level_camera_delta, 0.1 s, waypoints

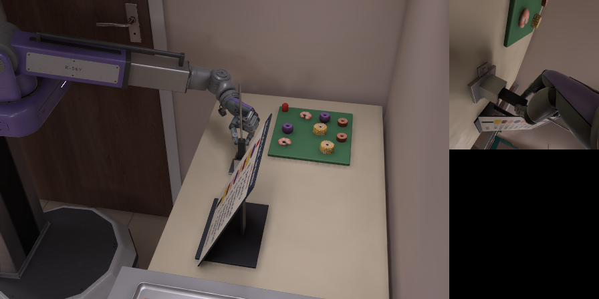R 27 930 1199, -21 30 -93, 98 2 -22, 0, tips 18 34 122, 17 63 122, 7 33 70, -8 29 65, -17 31 57. Base. Camera 1030, -2 63 78, 100 3 0

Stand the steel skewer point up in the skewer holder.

R500524500500500500500t501505498i501496499m500500500l500501500 B500500500
